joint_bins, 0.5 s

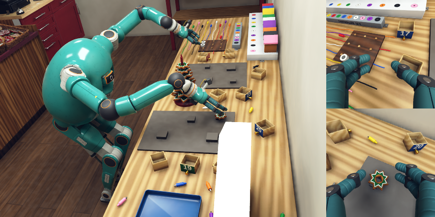R joints 95 61 -42 72 -114 59 -88, 787 -263 74, 70 20 -68, 41 -90 16, 55, tips 0 -37 145, 12 36 146, -12 36 147. L joints 101 97 -63 121 -126 80 -22, 591 403 107, 66 36 -65, 31 -93 -20, 39, tips 0 29 145, 12 -27 146, -12 -28 147. Torso joints 350. Base. Camera 920 -1399 866, -27 79 -56, 96 23 -14

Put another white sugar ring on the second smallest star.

128 128 128 128 128 128 128 113 128 128 128 128 128 128 128 128 128 104 139 121 96 114 105 132 80 128 128 128 128 128 128 128 128 128 128 128 128 128
